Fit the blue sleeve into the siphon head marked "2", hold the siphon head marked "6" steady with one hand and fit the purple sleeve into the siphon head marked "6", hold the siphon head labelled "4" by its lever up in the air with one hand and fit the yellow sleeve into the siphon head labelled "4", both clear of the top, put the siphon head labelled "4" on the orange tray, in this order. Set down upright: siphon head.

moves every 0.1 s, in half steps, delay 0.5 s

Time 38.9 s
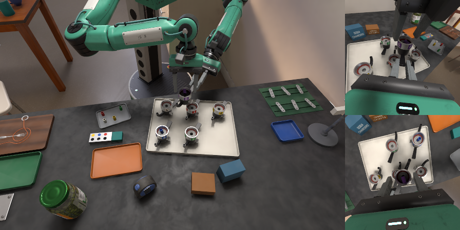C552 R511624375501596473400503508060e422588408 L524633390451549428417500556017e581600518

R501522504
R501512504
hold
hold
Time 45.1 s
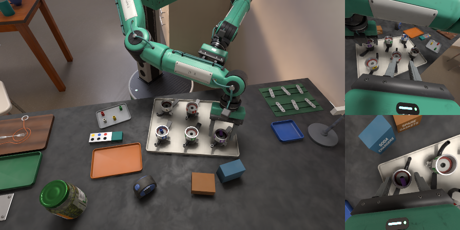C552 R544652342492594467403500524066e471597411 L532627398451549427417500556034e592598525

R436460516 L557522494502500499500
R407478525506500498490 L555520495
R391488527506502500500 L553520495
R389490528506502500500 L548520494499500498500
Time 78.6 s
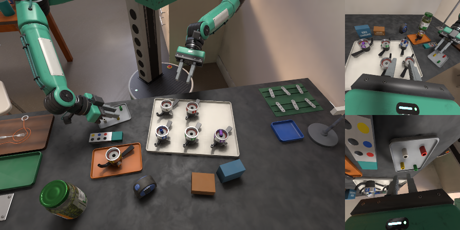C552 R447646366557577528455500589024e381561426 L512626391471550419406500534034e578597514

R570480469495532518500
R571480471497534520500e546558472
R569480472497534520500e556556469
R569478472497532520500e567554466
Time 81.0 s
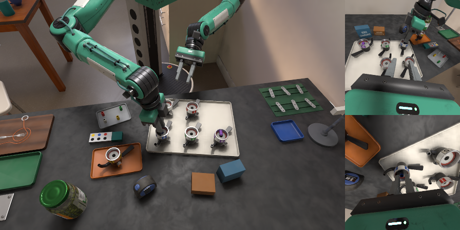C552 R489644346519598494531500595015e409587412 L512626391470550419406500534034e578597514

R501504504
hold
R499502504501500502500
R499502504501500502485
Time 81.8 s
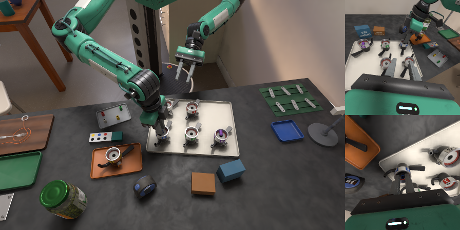C552 R489646346518598493534500594015e410588412 L512626391470550419406500534034e578597514

R499492502501500502500
R499488502502500508500
R501484504506500515500
R502486501508500521500
R504486499509500522500
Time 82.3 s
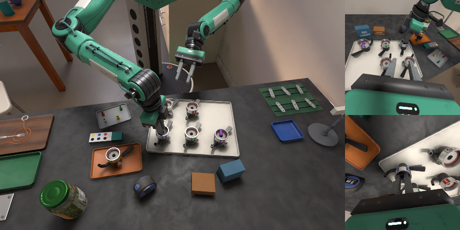C552 R489646346518598493534500594011e410588412 L512626391470550419406500534034e578597514

R504488499507500523500
R502488501506500519500
R501490502504500513500
R501492502502500508500
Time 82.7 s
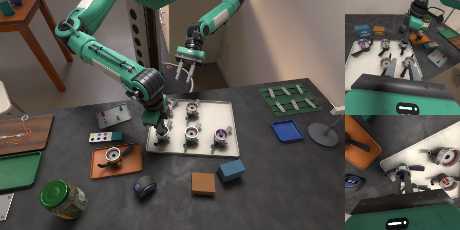C552 R489644346509600498534499594011e416588410 L512626391470550419406500534034e578597514

hold
hold
hold
hold
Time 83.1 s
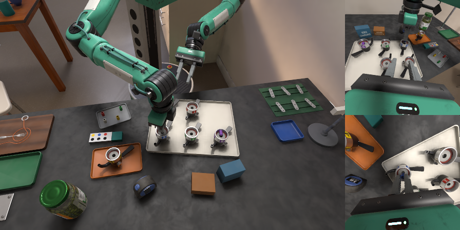C552 R490642346494600504534499594011e424589407 L512626391470550419406500534034e578597514

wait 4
R499498504495500506500
R499498504492500509500
R502500506489500512500
R502500506489500512500
R502500506492500509500
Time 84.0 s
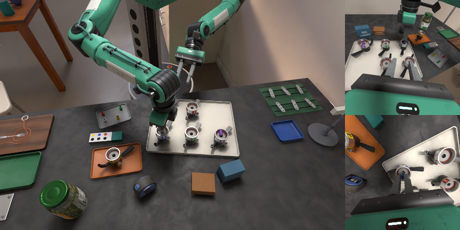C552 R490642346493600503534499594011e425589407 L512626391470550419406500534034e578597514

R501500504495500506500
R499506504497500503500
R499510502
R499508502
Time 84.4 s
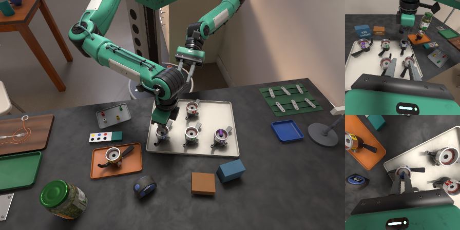C552 R490642346485599496533509594011e426589407 L512626391470550419406500534034e578597514

R501504504
hold
hold
hold
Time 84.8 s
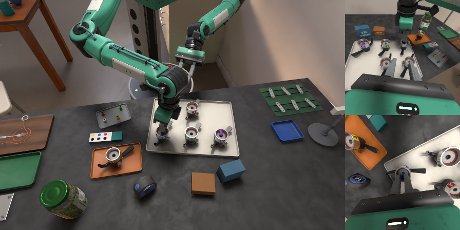C552 R490644346483598495533511594011e426589407 L512626391470550419406500534034e578597514

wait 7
R498498501
R498500501
R499502502
R501504504
R501504504
hold
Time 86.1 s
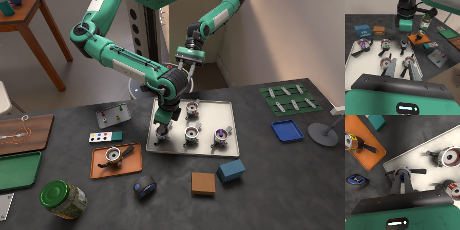C552 R490645346483598495533511594011e426590407 L512626391470550419406500534034e578597514

R499500502
hold
hold
hold
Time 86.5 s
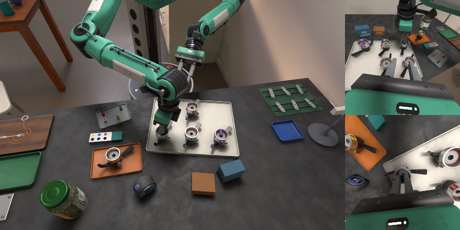C552 R490646346483598495533511594011e427590407 L512626391470550419406500534034e578597514

hold
hold
R499498502
R499498502500500500510
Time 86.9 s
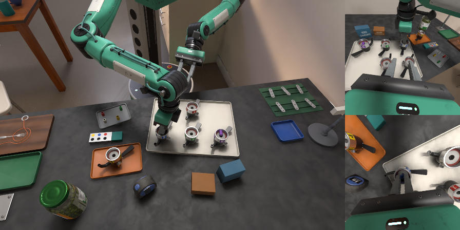C552 R490647346483598495533511594011e426590407 L512626391470550419406500534034e578597514

R501498502500500500504
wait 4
R499494502499500498500
R499490502501500496500
R497492503505498488500
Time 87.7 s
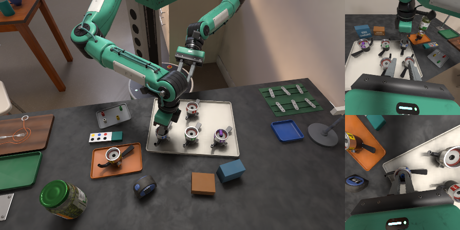C552 R490647346483598495533511594015e427590407 L512626391470550419406500534034e578597514

R497496505506498484500
R497498503506500484500
R497498503506500486500
R499498502505500488500
R499498502502500493500
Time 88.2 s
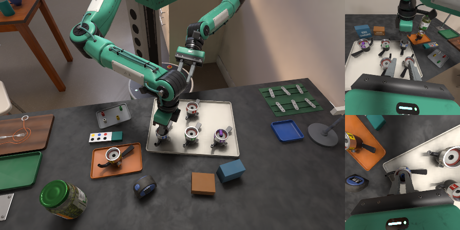C552 R490646346487599496533508594015e425590408 L512626391470550419406500534034e578597514

hold
hold
R499496502499500498485
hold
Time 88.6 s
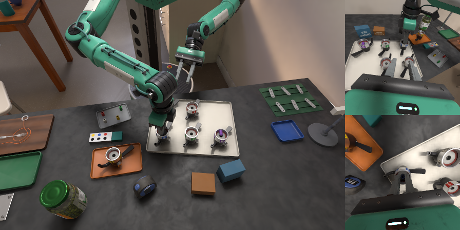C552 R489646346499600500534500594015e421590409 L512626391470550419406500534034e578597514

hold
hold
hold
R501500504
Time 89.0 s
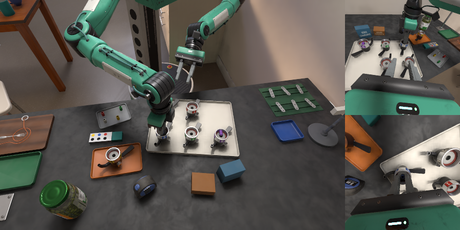C552 R489646346500600500534500594003e420590409 L512626391470550419406500534034e578597514

R501504504
R501506502
R499506502
hold
R499502502
hold
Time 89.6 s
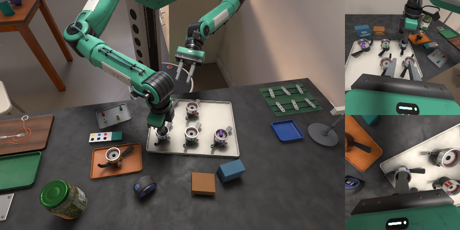C552 R489647346500600500533500594000e420590409 L512626391470550419406500534034e578597514

hold
R499486502501498502500
R499472502501496502500
R503464503499486502500
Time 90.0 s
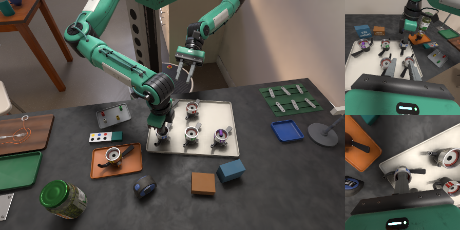C552 R489647346500600500533500594000e420590409 L512626391470550419406500534034e578597514

R509466504499474502516e513486494
R523474502501468502500
R534482501501464502500
R544488502501460504500
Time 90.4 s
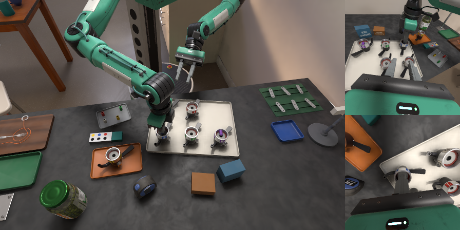C552 R489644346499600500531500595000e421590409 L512626391470550419406500534034e578597514

R548490501499460504500
R548494501499462502500
R548494501499462502500
R548494501499462502500
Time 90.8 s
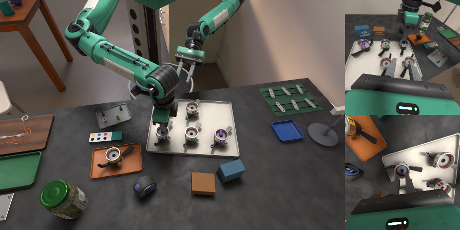C552 R494640346498600500510500599016e425588407 L512626391471550419406500534034e578597514

R551494502497460505500
R550494500497460503500
R550494500499462502500
R550494500497462503500
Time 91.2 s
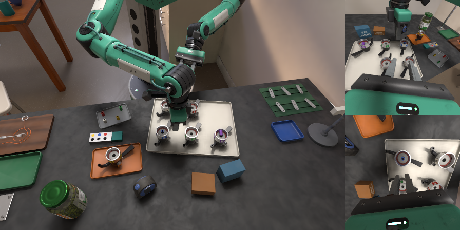C552 R505639345496600500478499597016e435588406 L512626391470550419406500534034e578597514

R550494500497462503500
R550492500497460503500
R550494500497460503500
R550494500496462501500
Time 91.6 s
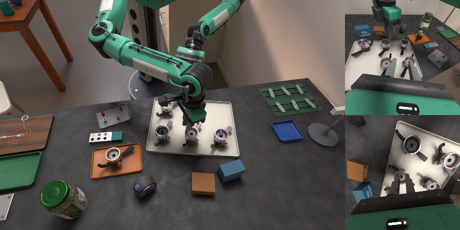C552 R515639345494600498454499589016e446588405 L512626391471550419406500534034e578597514

R548494501496462501500
R550492500497462503500
R550492500497462503500
R546498501496462501500
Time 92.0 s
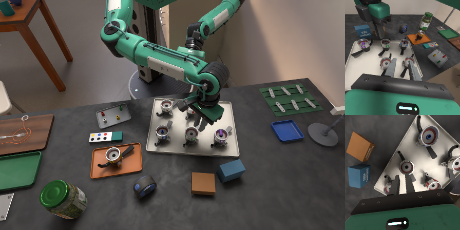C552 R526638344493600494430499571016e457587405 L512626391470550419406500534034e578597514

R542502500496462501500
R532508501496464501500
R521516502498468501500
R509520502498476501500
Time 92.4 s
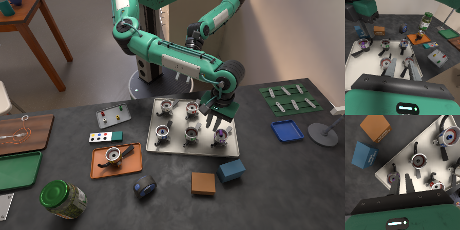C552 R538637343494599490411499545016e467585406 L512626391470550419406500534034e578597514

R505520503498484499500
R501520504e503506503
R499516502e507502502
R499506502500500500500
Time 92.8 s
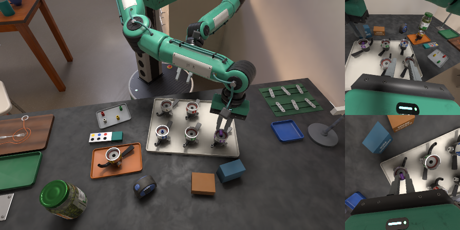C552 R543640342496599487403499524016e473585408 L512626391470550419406500534034e578597514

hold
hold
hold
hold
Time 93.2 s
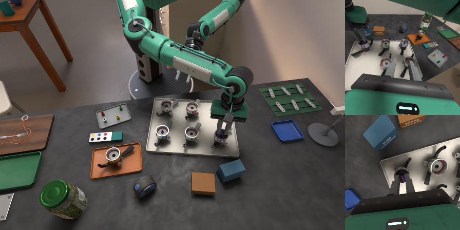C552 R544645342497599486401500517016e473586408 L512626391470550419406500534034e578597514

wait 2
R499498504500494500500
R499500504500488500500
R501500504500486500500
R501500504500486500500
R501502504498490499500
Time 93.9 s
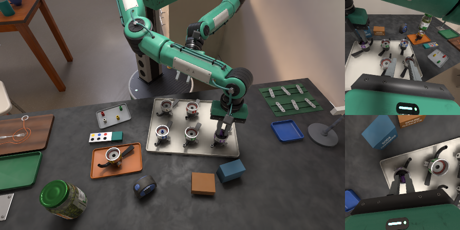C552 R544645342497599486401500517016e473586408 L512626391470550419406500534034e578597514

R499506504
R499508504500498500500
R499508502
R499510502
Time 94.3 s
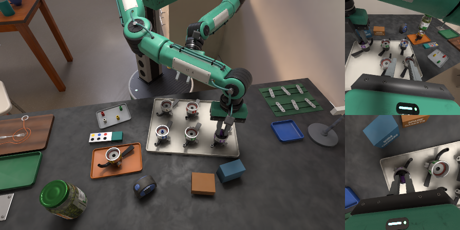C552 R544646342498599487400499507016e472587408 L512626391470550419406500534034e578597514

R499508504
R499504504
hold
hold
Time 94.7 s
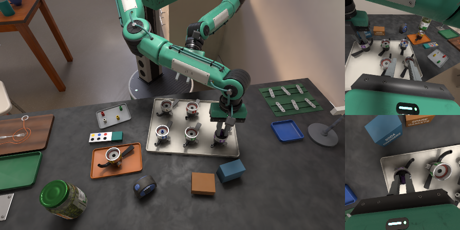C552 R544647342499599486400500505016e472588408 L512626391470550419406500534034e578597514

R499498502500500500492
R499498502500500500492
R499496504500500500489
hold
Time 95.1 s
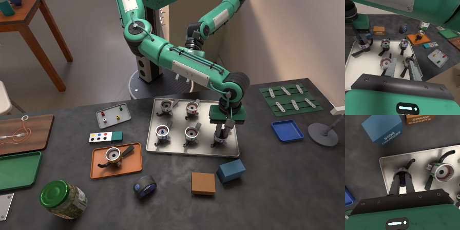C552 R544649342499599486400500505016e472588408 L512626391470550419406500534034e578597514

R499496502
hold
hold
hold
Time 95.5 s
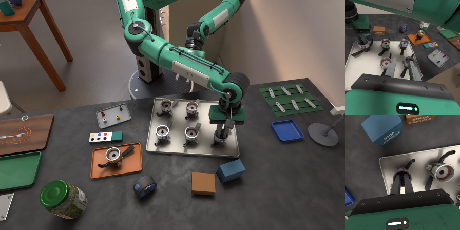C552 R544649343499599486400500505011e472588408 L512626391470550419406500534034e578597514

R499482504
R497468505
R487456506500498500500
R470456511500496500500
R441470519500494500500
R412486528500492500500
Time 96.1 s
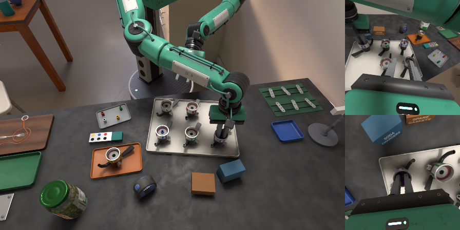C552 R544648343499599486400500505011e472588408 L512626391470550419406500534034e578597514

R397494532502492499500
R393496533502492499500e380498497
R395498533502492501500e388488503
R394498535502492501500
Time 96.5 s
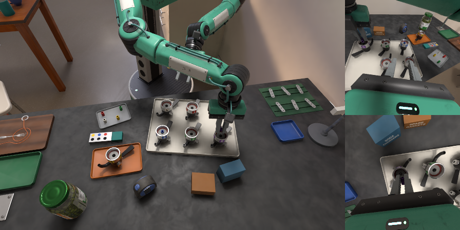C552 R540641344500599486400500503011e461586406 L512626391470550419406500534034e578597514

R393500533502492499500
R393500533502492499500
R393498533502492501500
R393498533501492502500
